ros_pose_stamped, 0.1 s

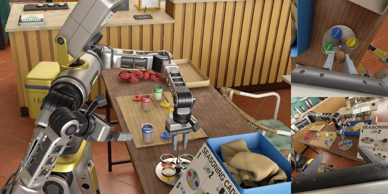R 235 -266 370, 47 74 -48, 80 -59 -11, 110. L 436 7 133, -1 2 -100, -90 -43 0, 30. Base. Camera 416 -1182 949, -9 89 -46, 99 11 2
right_pose: {position: {x: 0.2346, y: -0.2661, z: 0.3705}, orientation: {x: -0.782, y: -0.361, z: -0.430, w: 0.272}}
right_gripper: {position: 0.1100}
left_pose: {position: {x: 0.4362, y: 0.0065, z: 0.1326}, orientation: {x: -0.846, y: 0.534, z: 0.010, w: 0.006}}
left_gripper: {position: 0.0305}
base: {forward: 0.0000, left: 0.0000, turn_left: 0.000}

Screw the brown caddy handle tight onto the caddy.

right_pose: {position: {x: 0.2346, y: -0.2662, z: 0.3704}, orientation: {x: -0.782, y: -0.361, z: -0.430, w: 0.272}}
left_pose: {position: {x: 0.4363, y: 0.0065, z: 0.1326}, orientation: {x: -0.877, y: 0.481, z: 0.011, w: 0.006}}
left_gripper: {position: 0.0454}
base: {forward: -0.0001, left: 0.0000, turn_left: 0.000}
